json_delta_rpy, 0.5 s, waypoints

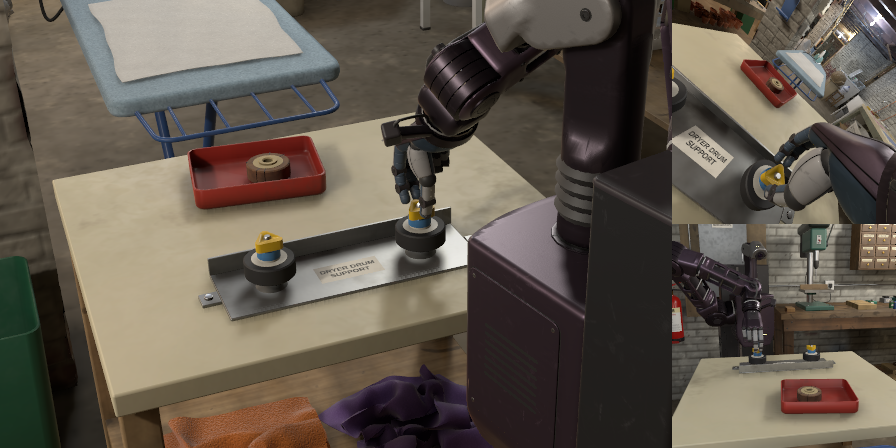R 411 -75 70, -1 0 -100, 98 -20 -1, 29, tips 13 17 105, 20 57 105, 5 60 106, -9 36 47, -18 35 43. Base. Camera -524 557 661, 76 -43 -48, -51 -86 -5

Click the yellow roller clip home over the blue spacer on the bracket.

{"arm": {"position": {"x": -23.7, "y": 4.9, "z": 78.2}, "grip": 0.70, "thumb": {"thumb_x": 0.0, "thumb_y": -11.9, "thumb_z": -0.1}, "index": {"index_x": 0.0, "index_y": 18.0, "index_z": 0.0}, "middle": {"middle_x": 0.1, "middle_y": 14.7, "middle_z": -0.1}, "ring": {"ring_x": 0.3, "ring_y": -1.6, "ring_z": 6.1}, "little": {"little_x": 0.9, "little_y": -1.7, "little_z": 6.2}}, "base": {"forward": 0.6, "left": 0.4, "turn_left": 0.0}}
